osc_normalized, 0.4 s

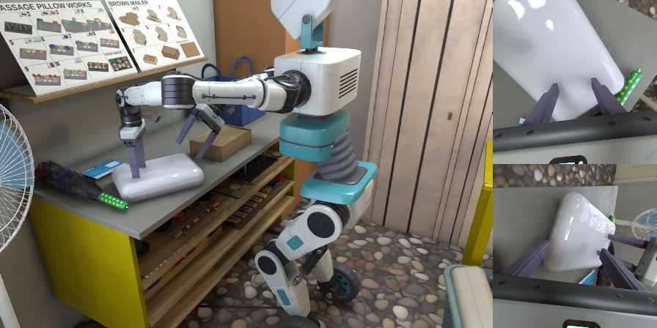R 437 238 102, 15 70 -69, 15 68 72, 110. L 504 429 77, 2 0 -100, -54 84 -1, 70. Base. Camera -456 1198 624, 50 -76 -42, -84 -55 -2

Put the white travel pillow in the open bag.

[0.023, 0.014, -0.003, 0.000, 0.000, 0.000, -0.72, -0.077, 0.029, -0.001, 0.008, 0.010, 0.222, -0.09, 0.000, 0.000, 0.000]
